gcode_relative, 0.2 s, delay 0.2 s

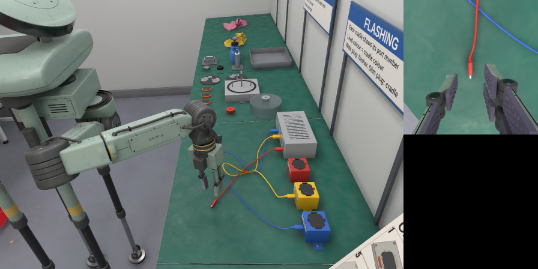R 599 -187 881, 5 -2 -100, 89 -45 6, 33. Base. Camera 653 -841 1525, -8 82 -57, 99 4 -9

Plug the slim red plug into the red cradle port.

G91 G1 X-1.9 Y5.6 Z-17.2 A-3.4 B-7.1 C0.6 S14.0
